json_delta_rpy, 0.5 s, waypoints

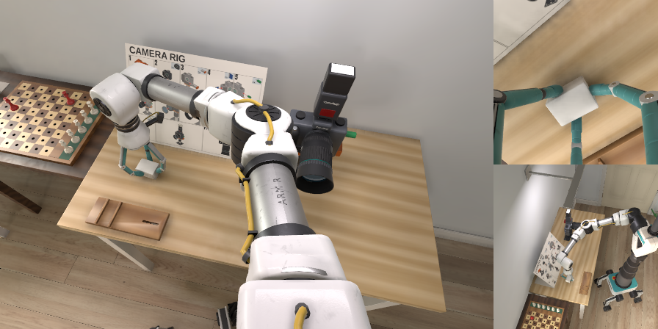R 616 -29 31, -1 1 -100, -100 9 1, 42, tips 0 -26 198, 23 13 199, -25 16 199. Base. Camera 116 -180 767, 50 -16 -85, -27 -96 2

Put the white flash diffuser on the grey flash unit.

{"arm": {"position": {"x": 0.1, "y": 0.0, "z": 28.5}, "grip": 0.16, "thumb": {"thumb_x": 0.0, "thumb_y": 22.0, "thumb_z": -5.9}, "index": {"index_x": -29.4, "index_y": -16.9, "index_z": -11.8}, "middle": {"middle_x": 30.3, "middle_y": -19.2, "middle_z": -12.1}}, "base": {"forward": -0.1, "left": -0.1, "turn_left": 0.0}}
